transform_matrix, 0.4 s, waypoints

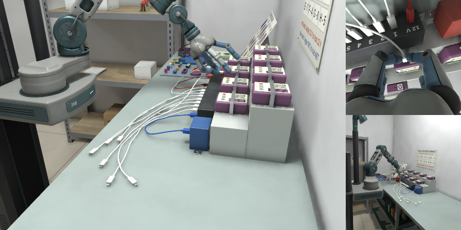R 598 346 922, 64 3 -77, 65 52 56, 79, tips 0 -15 155, 21 0 157, 0 83 157, -87 0 158. Base. Camera 743 -795 1276, -26 86 -44, 96 28 -1
matrix: -0.417 0.645 0.640 0.598 0.853 0.521 0.031 0.346 -0.313 0.559 -0.768 0.922; gripper: 0.079; thumb: 0.000 -0.015 0.155; index: 0.021 0.000 0.157; middle: 0.000 0.083 0.157; ring: -0.087 0.000 0.158
base: 0.000 0.000 0.000

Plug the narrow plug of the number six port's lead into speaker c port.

matrix: -0.412 0.643 0.645 0.606 0.855 0.518 0.030 0.345 -0.315 0.564 -0.763 0.923; gripper: 0.064; thumb: 0.000 -0.007 0.151; index: 0.004 0.000 0.148
